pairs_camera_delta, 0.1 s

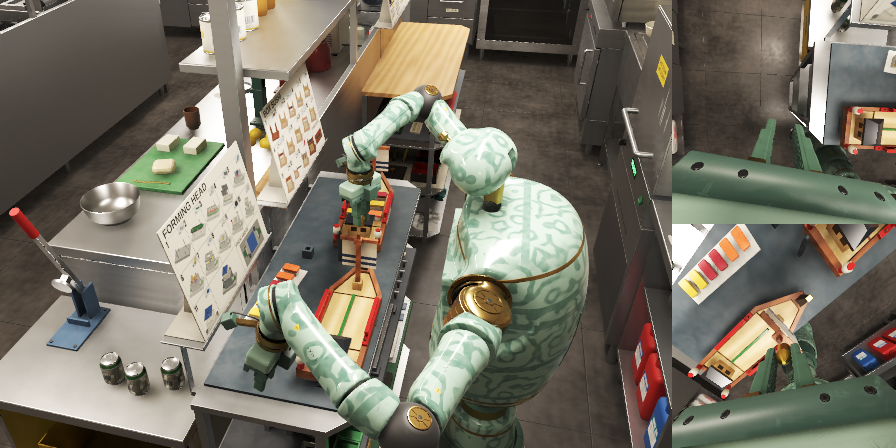R 65 -14 1633, 4 82 56, 69 -43 58, 20. L -135 291 1177, -21 74 64, 42 -52 74, 24. Base. Camera 2081, -2 -82 -57

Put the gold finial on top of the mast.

R: position x=-8 y=+15 z=-3 rotation rx=+0.2 ry=+0.1 rz=+0.9 grip=-20 | L: position x=+0 y=-1 z=+0 | base forward=+0 left=+0 turn_left=+0.0
